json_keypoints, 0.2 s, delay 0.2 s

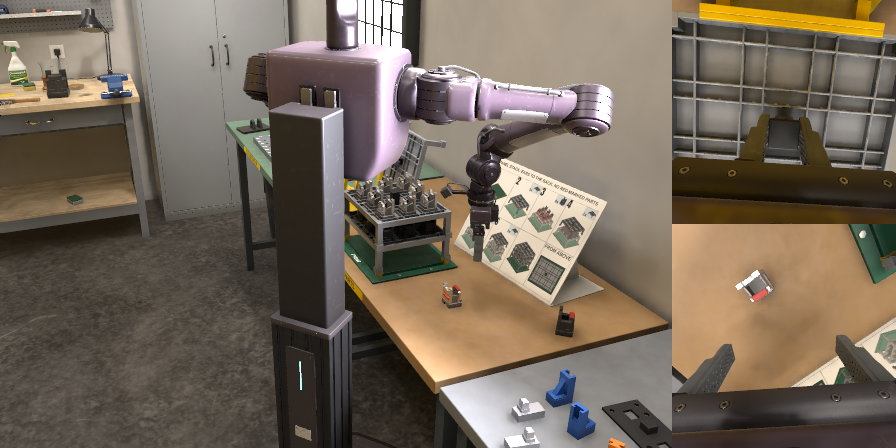R 257 -279 152, -1 0 -100, 94 34 -1, 110. L 758 189 161, 66 -57 -49, 65 76 -1, 30. Base. Camera -1256 -723 906, 79 45 -41, 49 -87 -2
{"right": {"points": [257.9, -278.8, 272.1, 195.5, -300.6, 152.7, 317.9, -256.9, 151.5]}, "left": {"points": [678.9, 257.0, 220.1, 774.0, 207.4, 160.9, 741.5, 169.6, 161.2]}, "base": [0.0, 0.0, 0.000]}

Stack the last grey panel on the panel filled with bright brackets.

{"right": {"points": [258.2, -278.7, 272.2, 195.8, -300.5, 152.8, 318.3, -256.8, 151.7]}, "left": {"points": [683.5, 254.0, 259.5, 773.3, 200.5, 197.9, 749.3, 172.7, 198.0]}, "base": [0.0, 0.1, 0.000]}
